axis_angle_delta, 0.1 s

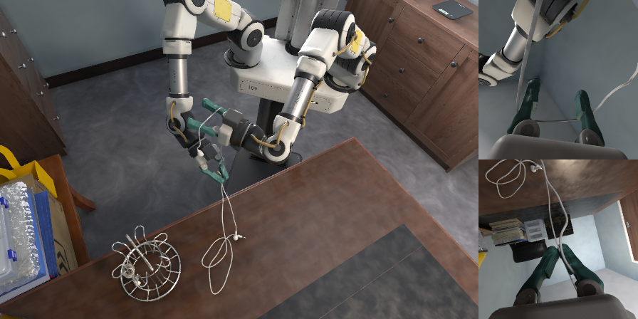R 528 -109 234, 44 76 -48, -87 50 0, 0. L 499 -174 443, -17 -98 9, 99 -17 0, 54. Camera 940 8 948, -56 -10 -82, -26 96 6

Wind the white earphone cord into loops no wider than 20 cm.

right position: 3.7 -3.5 2.1; rotation: 0.87 -0.49 0.00 3.4
left position: 0.0 0.0 0.0
